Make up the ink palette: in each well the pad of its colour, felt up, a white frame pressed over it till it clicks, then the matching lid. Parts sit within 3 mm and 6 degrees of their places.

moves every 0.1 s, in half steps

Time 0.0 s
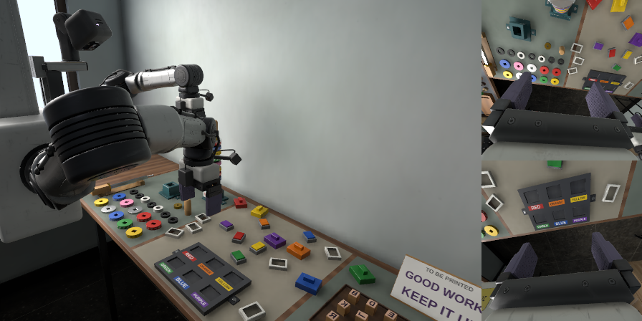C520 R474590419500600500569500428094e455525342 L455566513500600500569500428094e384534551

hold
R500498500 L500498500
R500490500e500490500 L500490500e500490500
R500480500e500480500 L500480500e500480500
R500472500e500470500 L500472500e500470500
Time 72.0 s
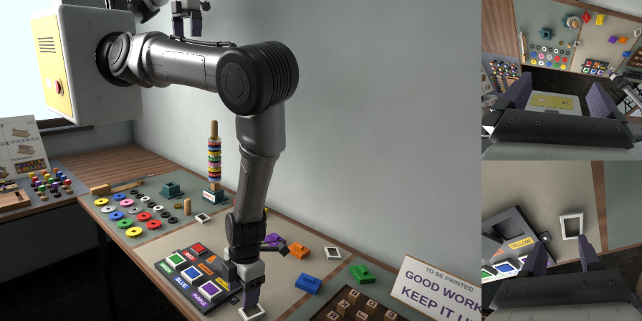C520 R501635394500600500554500416053e504509374 L451489534500600500569500428094e399459594

R532520484500508500500
R511516496
R500510500
R500506500
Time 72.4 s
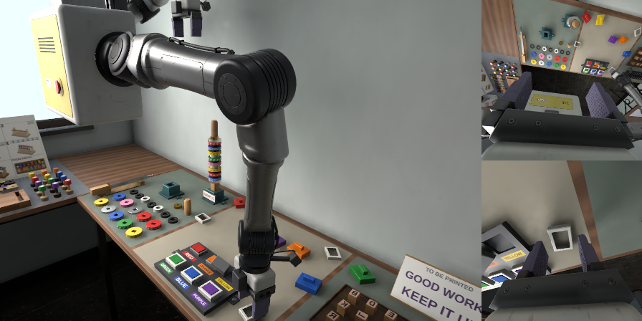C520 R507638391499600500550500413053e503512373 L451489534500600500569500428094e399459594

hold
hold
hold
R500518500
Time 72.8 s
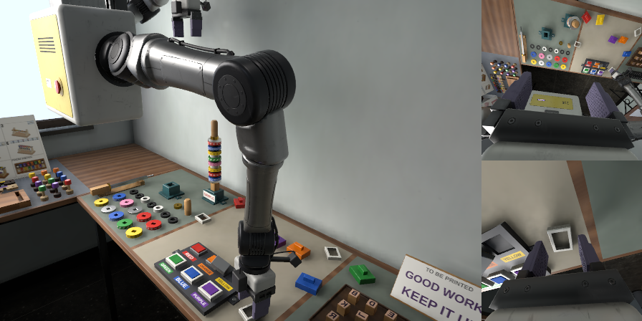C520 R507639391500600500550500413053e503513373 L451489534500600500569500428094e399459594

R500532500500502500475
R497530501
R498518499
hold
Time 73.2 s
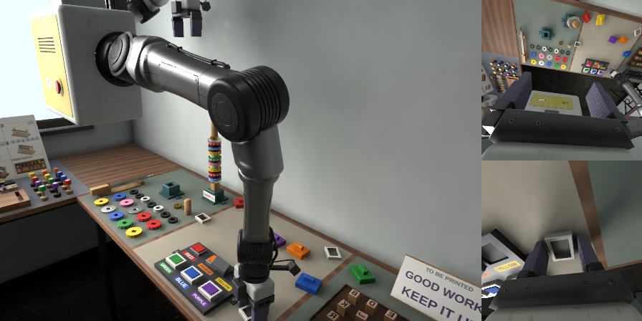C520 R507645391500600500549500413047e501519372 L451489534500600500569500428094e399459594

hold
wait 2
R500500500
hold
hold
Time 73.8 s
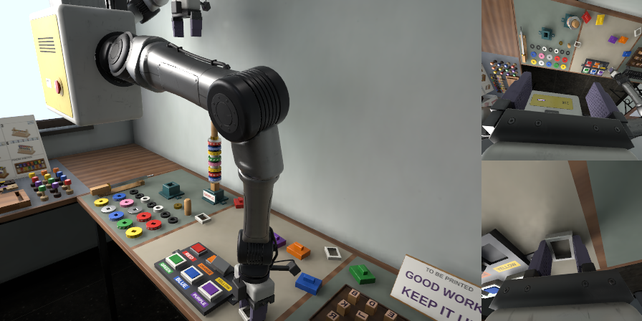C520 R507645390500600500549500413038e501519372 L451489534500600500569500428094e399459594

R497482507500508500500
R491464516500518500500
R481460528500528500500
R469466543500534500500
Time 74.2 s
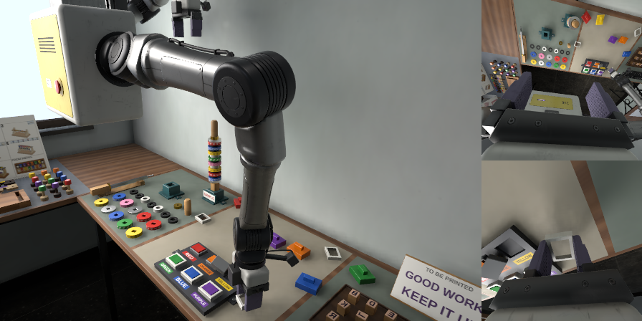C520 R504637395500600500534500406038e503513373 L451489534500600500569500428094e399459594

R463474553500536500500
R464480556500538500500
R464486554500538500500
R462490555500536500500
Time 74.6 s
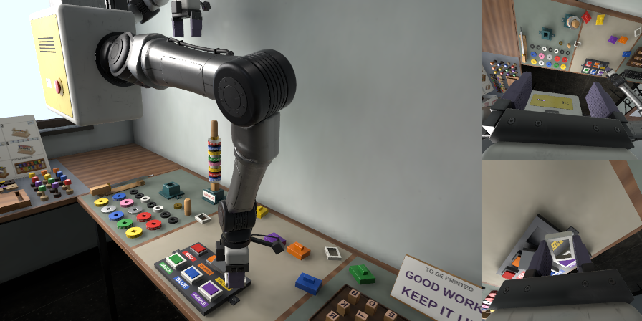C520 R496633407500600500507500400038e503513373 L451489534500600500569500428094e399459594

R459490556500536500500
R461492557502536501500
R464494556502536501500
R462496555500536500500
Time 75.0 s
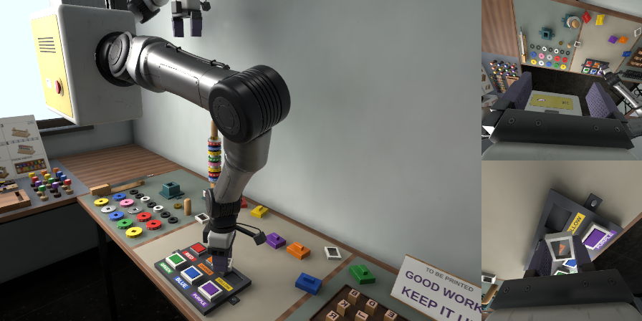C520 R487632419500600500479500402038e501519372 L451489534500600500569500428094e399459594

R461496557500536500500
R461498557500538500500e488552503
R461498557500536500500e483558503
R461498557500536500500e475564502
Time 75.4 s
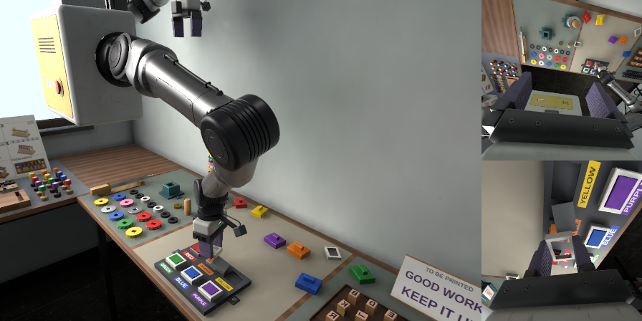C520 R478631432500600500453500412038e498531372 L451489534500600500569500428094e399459594

R460502554500536500500e472568505
R462504555501536498500e469572510
R465506552500534500500
R469510545500530500500
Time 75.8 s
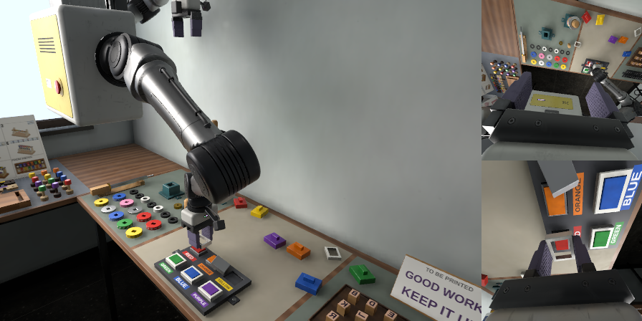C520 R470632444500600500431500428038e491546374 L451489534500600500569500428094e399459594

R482514525500518500500
R495514506
R503510499
hold
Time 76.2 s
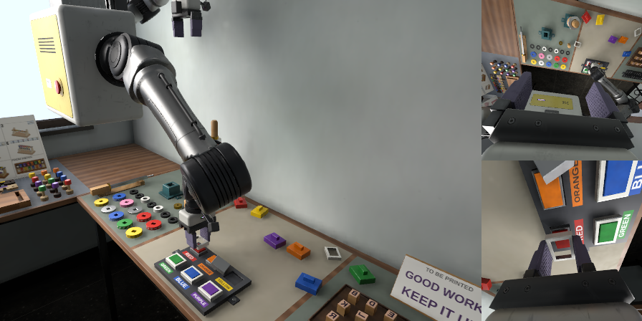C520 R469635446500600500427500431038e488552375 L451489534500600500569500428094e399459594

hold
hold
hold
hold
